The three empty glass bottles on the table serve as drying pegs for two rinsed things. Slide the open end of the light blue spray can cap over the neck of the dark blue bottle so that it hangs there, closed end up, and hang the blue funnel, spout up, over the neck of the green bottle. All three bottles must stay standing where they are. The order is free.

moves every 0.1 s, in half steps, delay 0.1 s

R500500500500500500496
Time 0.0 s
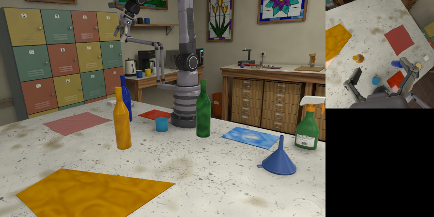C517 R448502523448585501455472585092

R504506499498504501500
R509518498495510503500
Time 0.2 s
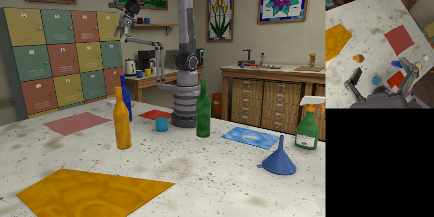C517 R448502523448585501456472585089

R518534495493516504500
R529550493488526505500
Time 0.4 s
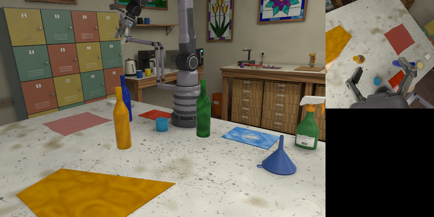C517 R450504523447585502460473588088

R535560493486532506500
R535564493486532506500
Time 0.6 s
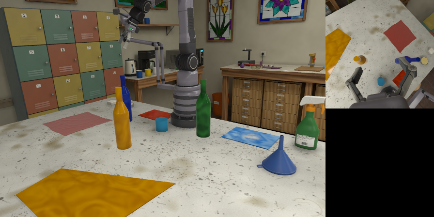C517 R453510522446584503470477592088

R537566494488534507500
R537568494488534505500
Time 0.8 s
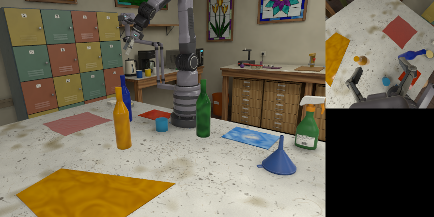C517 R457517522444583506482481596088

R537570494488534505500
R538572496490534506500
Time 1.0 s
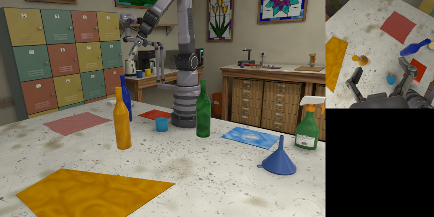C517 R461524521443582510494484599088

R540574499492536508500
R542576499493536509500
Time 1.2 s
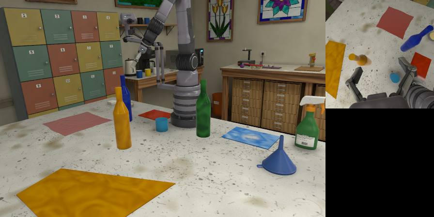C517 R465532520443581514507487599088

R544580500495538509500
R545582502496538507500
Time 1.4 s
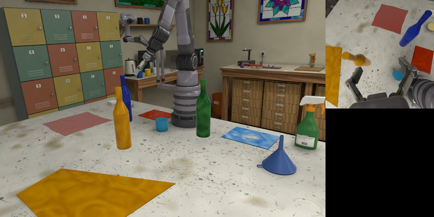C517 R469541520442579520520490597088

R548584505498538508500
R550584508499536510500
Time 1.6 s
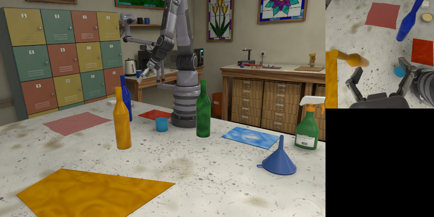C517 R474549521443578527534492594088

R551586510499538510500
R553588511500538508500
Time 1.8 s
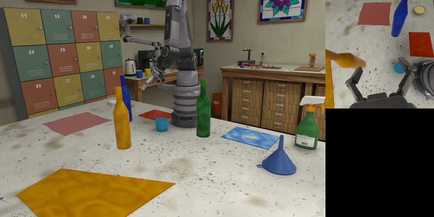C517 R480559522444575535546493589088

R555590511502538507500
R557592512502536507500
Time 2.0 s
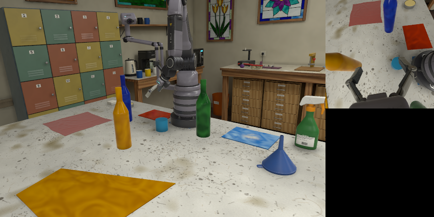C517 R485568523447573543558495581088

R556592516502536509500
R552592521502536509500
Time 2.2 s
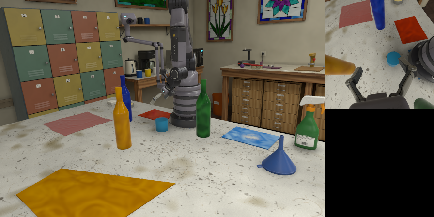C517 R491578524451571550568496573088

R543584524502530509500
R528568525502522507500
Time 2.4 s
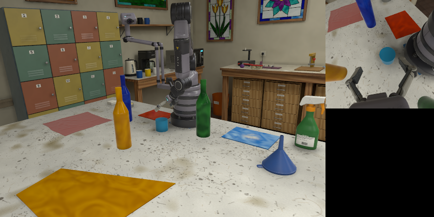C517 R497588527455569557577498564088

R514548523501514504500
R503528519
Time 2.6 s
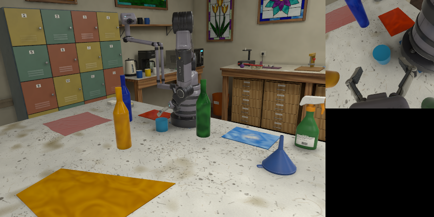C517 R499594529458568560581499558088

R497514512
hold
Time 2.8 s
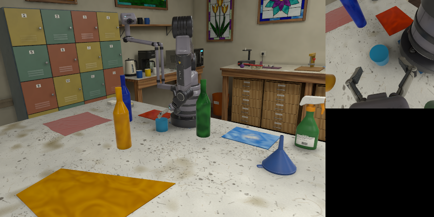C517 R499597531458568561582500557088

R500500500
R500500500500500500500
R500500500
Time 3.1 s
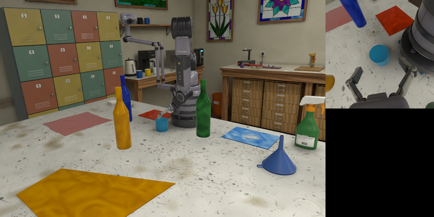C517 R499597531458568561582500557088

R496508507
R488520520
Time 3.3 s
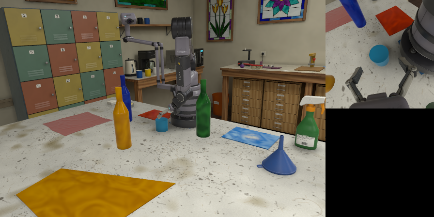C517 R499597531458568561582500557088

R481534532
R477542539
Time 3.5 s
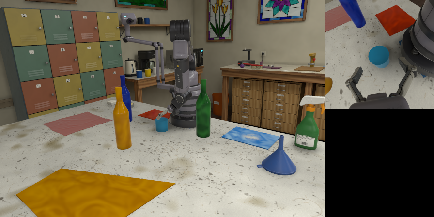C517 R497600534458568561582500557088

R477540537
R481534530
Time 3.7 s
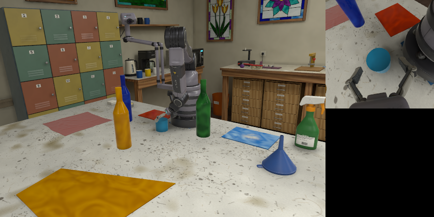C517 R495605538458568561582500557088

R486524521
R490516514
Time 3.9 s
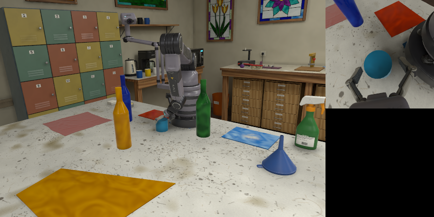C517 R493608541458568561582500557088

R494508507
hold
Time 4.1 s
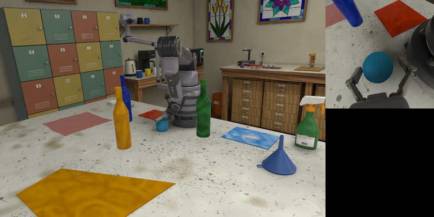C517 R492610542458568561582500557088

R500500500
hold
R500500500500502500473
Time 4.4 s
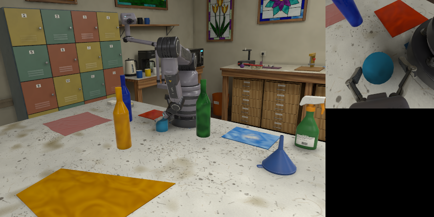C517 R492610542458568561582500557088

hold
R500500500500500500500
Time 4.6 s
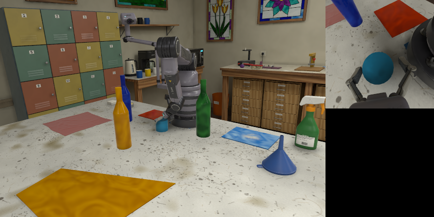C517 R492610543459568561583500556085

hold
hold
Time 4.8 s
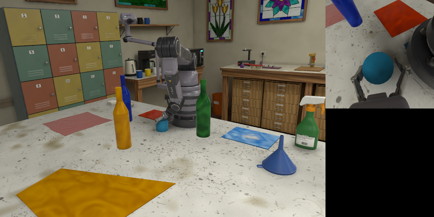C517 R492610543458568561583500556070

hold
hold
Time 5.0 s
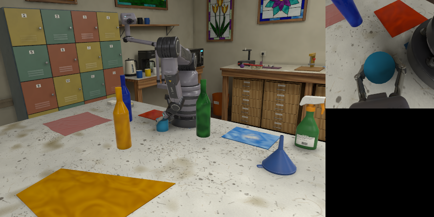C517 R492610543458568561583500556064

R500490500
R498476499
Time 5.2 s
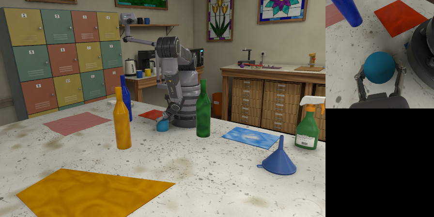C517 R492610543458568561583500556064

R488454497
R475436493502502501500
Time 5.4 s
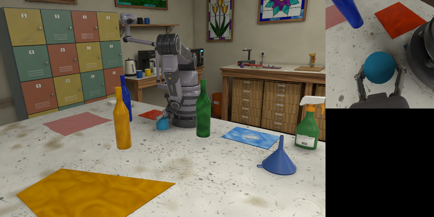C517 R491605542458568561583500556064

R458424493504504501500
R443420497504506499500
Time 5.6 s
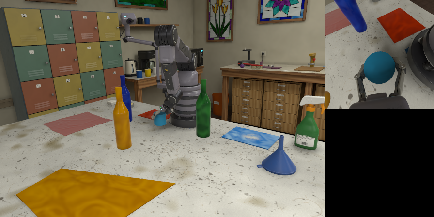C517 R488599542459567562583500556064

R434416505505508497500
R434414515505506497500
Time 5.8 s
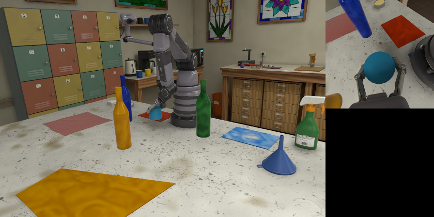C517 R482590541461566564585498553064

R438414522503504497500
R442412530501500498500
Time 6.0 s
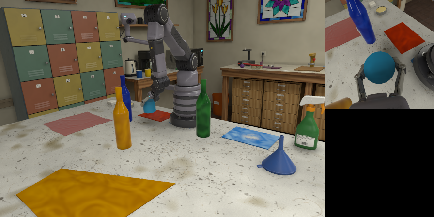C517 R473578544464566566586496551064

R447412535
R449412540499496502500
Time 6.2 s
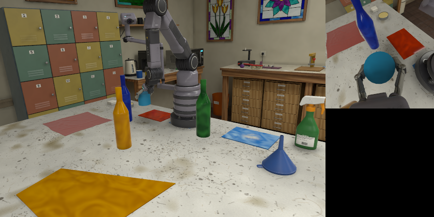C517 R469571547464566565586496551064

R451412542499494504500
R454412547499494502500
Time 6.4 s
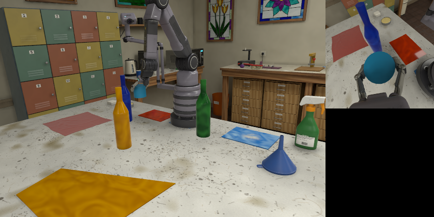C517 R463562551463566565585497552064

R457414550499494502500
R459414551498494501500
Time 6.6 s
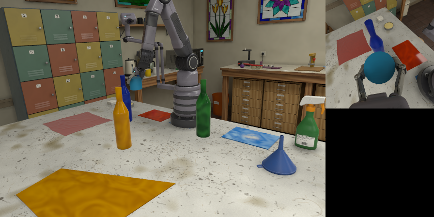C517 R458552557461567564584497554064

R456416554499492504500
R454420560499492504500
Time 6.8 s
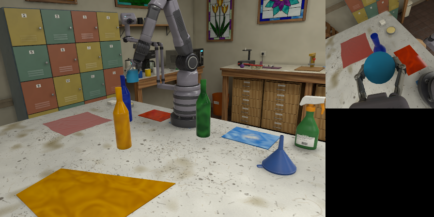C517 R454543562459567562583499556064

R452436568499492502500
R446456576499490502500
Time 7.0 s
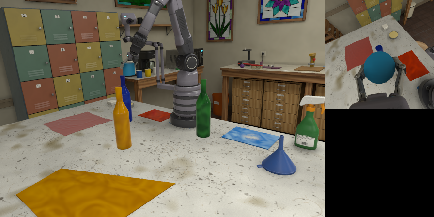C517 R449535569457567560581500558064

R449480573500492500500
R458498563500494500500
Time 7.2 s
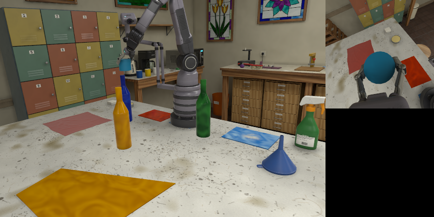C517 R442531579454567558579500562064

R473510544
R485514525500498500500
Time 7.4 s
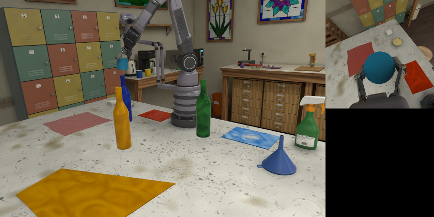C517 R439531583453567558578500563064

R495512511
R499506504
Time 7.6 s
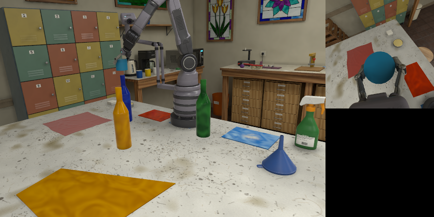C517 R438533585453567558578500563064

R500502500
hold
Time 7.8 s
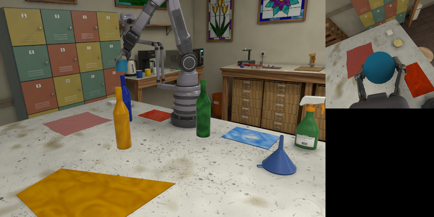C517 R438533586453567558578500563064

hold
R501510498
R499526496
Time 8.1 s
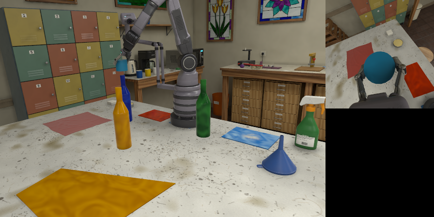C517 R438533586453567558578500563064

R499544496
R499558496
